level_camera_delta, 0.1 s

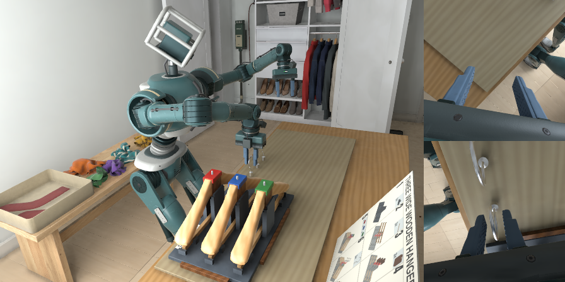R 122 605 1171, 0 100 0, 89 0 -46, 26. L 332 445 1556, 1 97 -25, -100 0 -4, 58. Base. Camera 678, -2 40 92, 100 6 0

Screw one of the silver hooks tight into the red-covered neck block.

R500519500500500500500 L500500500 B500500500
